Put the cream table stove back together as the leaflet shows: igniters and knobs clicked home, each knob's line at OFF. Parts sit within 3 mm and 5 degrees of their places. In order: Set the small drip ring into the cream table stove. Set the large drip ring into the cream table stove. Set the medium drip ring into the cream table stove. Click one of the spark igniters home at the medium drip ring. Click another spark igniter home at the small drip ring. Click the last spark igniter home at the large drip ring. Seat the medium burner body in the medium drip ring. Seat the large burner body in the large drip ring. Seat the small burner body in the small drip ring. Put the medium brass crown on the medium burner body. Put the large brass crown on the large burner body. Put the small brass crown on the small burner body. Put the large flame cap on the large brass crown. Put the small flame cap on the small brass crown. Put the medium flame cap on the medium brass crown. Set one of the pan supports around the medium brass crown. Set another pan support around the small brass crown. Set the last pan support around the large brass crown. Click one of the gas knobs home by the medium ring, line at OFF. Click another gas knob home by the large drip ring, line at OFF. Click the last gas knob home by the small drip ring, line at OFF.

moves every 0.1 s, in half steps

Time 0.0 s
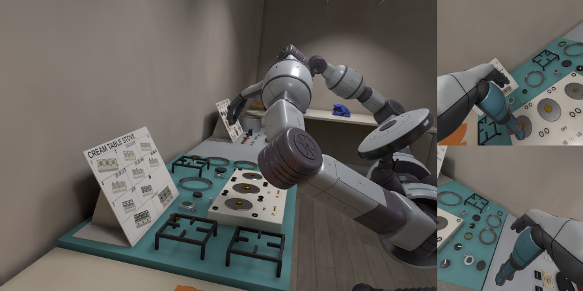C514 R593547679500600500406500534119t521486652i530630654m506630655e719544668 L536548550500600501594500466119t521514652i530370654m506370654e548549440

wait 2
R500502500 L500502500
Re502496501 Le499498497
hold
Re505490503 Le502490494
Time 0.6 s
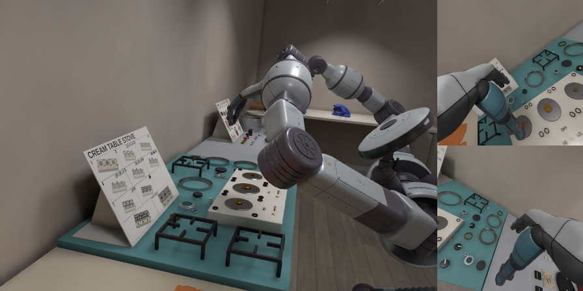C514 R592547679500600501406500534119t521486652i530630654m506630655e719544668 L536548550500600501594500466119t521514652i530370654m506370654e548548439

R500502500e505490503 Le502490494
Re508486503 L499500502e503486492
R500504500e507488505 Le501490491
Re508484506 Le502486489
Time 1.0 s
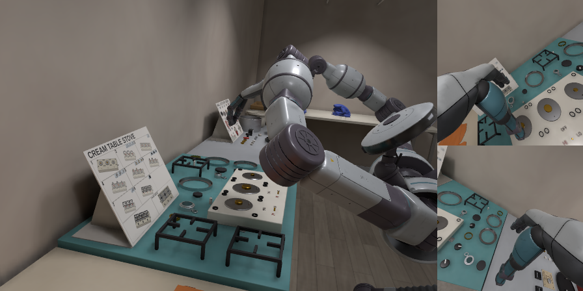C514 R593547679500600500406500533119t521486652i530630654m506630655e721541669 L536549550500600501594500466119t521514652i530370654m506370654e548546438

Re509482504 L498502499e503484488
Re509480504 Le505482489
R500502500e509478504 Le505482489
Re511476505 Le505478489
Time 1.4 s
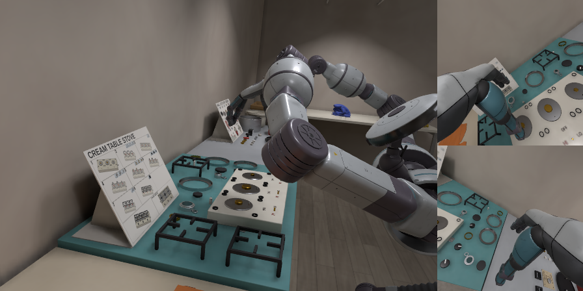C514 R592547679500600500406500534119t521486652i530630654m506630655e723537669 L536549550500600501594500466119t521514652i530370654m506370654e549542436

Re510476507 Le505478489
Re510474507 Le506476487
Re511472505 L500502500e506474487
Re511472505 Le506474487
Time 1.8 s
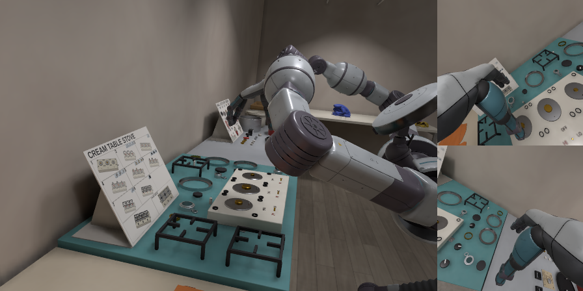C514 R592547679500600500406500533119t521486652i530630654m506630655e725532670 L536549550500600501594500466119t521514652i530370654m506370654e550537433

Re511472505 Le506474487
Re509472504 Le506472487
Re509472504 Le505474489
Re508472506 Le505476489
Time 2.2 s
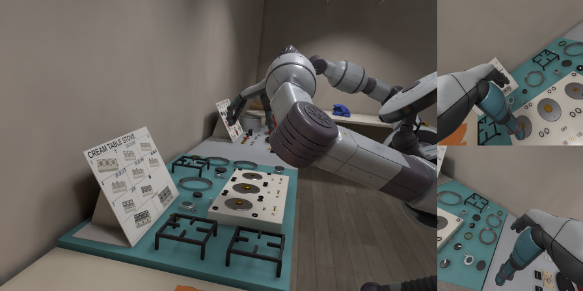C514 R593547679500600500406500533119t521486652i530630654m506630655e727526671 L536549550500600501594500466119t521514652i530370654m506370654e551532431

Re508472506 Le505474489
Re508470503 Le505472489
Re508472503 Le507474490
Re507476505 Le506476492
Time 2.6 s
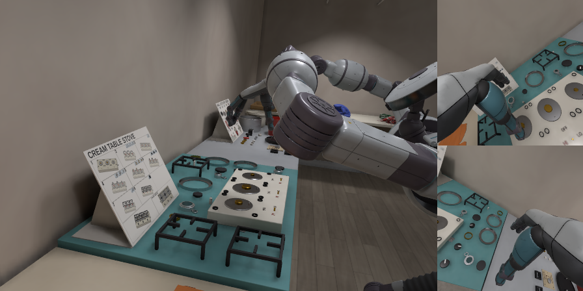C514 R593547679500600500406500534119t521486652i530630654m506630655e729520672 L536549550500600501594500466119t521514652i530370654m506370654e552527429

R498500499e507476505 Le506476492
Re505474503 Le505476493
R500500500e505474503 Le505478493
Re505474503 L498500499e505476493
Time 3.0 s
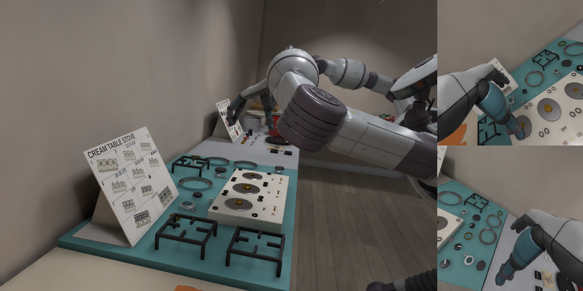C514 R592547679500600500406500533119t521486652i530630654m506630655e730515673 L536549550500600501594500466119t521514652i530370654m506370654e553522428

Re505474503 Le505474493
Re505474503 Le505474493
Re505472503 Le505474493
Re505470503 Le505472493
